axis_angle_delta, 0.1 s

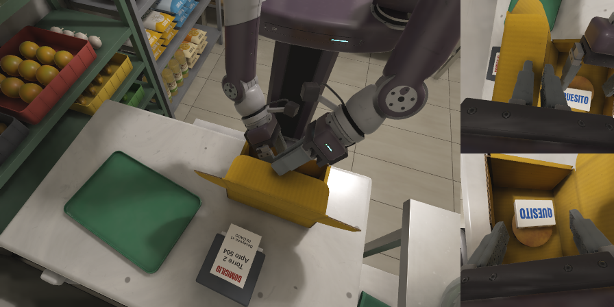R 459 9 100, 40 60 -69, 89 -5 46, 88. L 522 4 222, 35 -61 -71, -87 7 -49, 16. Base. Camera 770 -11 682, -46 -17 -87, -30 95 -3

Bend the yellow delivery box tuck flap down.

right position: 0.0 0.0 0.0; rotation: 0.80 -0.56 -0.21 0.1; gripper: 8.9
left position: -0.1 -0.1 -0.3; rotation: -0.05 1.00 -0.02 0.7; gripper: 1.1
base: 0.0 0.0 0.0
